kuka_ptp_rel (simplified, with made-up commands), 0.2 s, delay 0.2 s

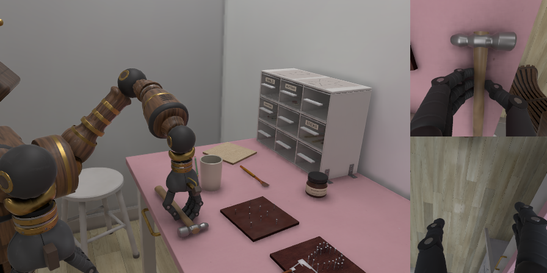R joints 112 -21 5 9 -115 -67, 666 15 134, 0 0 -100, 0 100 0, 126, tips 0 -75 145, 23 74 147, 0 74 147, -23 74 147. L joints -8 136 106 -47 70 -93, 464 439 18, 0 0 -100, -25 -97 0, 16, tips 0 19 145, 23 -16 147, 0 -15 147, -23 -14 147. Torso joints 413. Camera 1153 -85 584, -70 62 -35, 66 75 1

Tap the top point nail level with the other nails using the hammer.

R: PTP_REL {A1 -0.43, A2 -0.03, A3 0.78, A4 -0.14, A5 -0.39, A6 0.08}
L: PTP_REL {A1 0.78, A2 0.73, A3 -0.95, A4 1.16, A5 1.29, A6 -0.92}
L: GRIP(0.0)
L: SET_ring({ring_x 0.0, ring_y 1.1, ring_z -0.4})
